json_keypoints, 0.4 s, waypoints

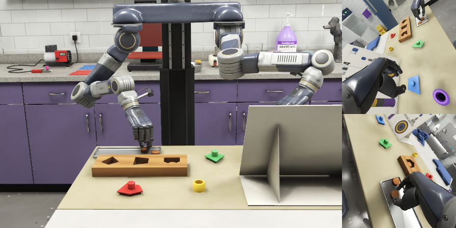R 387 -142 832, 0 0 -100, 82 57 0, 12, tips 15 27 124, 16 66 126, 7 43 74, -10 40 66, -21 39 60. L 535 324 927, 0 0 -100, -35 94 0, 33, tips 15 -23 124, 24 -71 125, 6 -71 125, -10 -40 66, -21 -39 60. Base. Camera 1757 -85 1324, -96 3 -27, 3 100 -2
{"right": {"points": [386.9, -141.9, 951.6, 373.4, -151.7, 831.6, 399.9, -133.2, 831.5], "thumb": [15.0, 27.4, 124.4], "index": [15.6, 66.1, 125.7], "middle": [6.5, 43.3, 73.8], "ring": [-9.9, 39.8, 65.7], "little": [-21.2, 38.9, 59.7]}, "left": {"points": [534.5, 324.4, 1047.2, 525.4, 349.2, 927.1, 543.9, 299.1, 927.3], "thumb": [15.2, -22.6, 124.2], "index": [23.8, -71.3, 125.1], "middle": [6.1, -70.7, 124.8], "ring": [-9.7, -40.3, 65.6], "little": [-21.3, -38.7, 59.9]}, "base": [0.0, 0.0, 0.000]}

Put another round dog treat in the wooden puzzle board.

{"right": {"points": [387.0, -142.1, 948.3, 374.7, -151.2, 828.3, 399.1, -134.2, 828.2], "thumb": [15.2, 27.7, 124.3], "index": [15.6, 60.1, 125.7], "middle": [6.5, 43.2, 73.6], "ring": [-10.1, 40.1, 65.5], "little": [-21.0, 39.5, 59.3]}, "left": {"points": [534.6, 324.0, 1046.9, 525.5, 349.7, 927.0, 544.3, 299.4, 926.8], "thumb": [15.3, -22.4, 124.2], "index": [23.8, -71.5, 125.2], "middle": [6.1, -70.9, 124.9], "ring": [-9.7, -40.5, 66.2], "little": [-20.8, -38.7, 59.5]}, "base": [-0.4, -0.2, 0.000]}
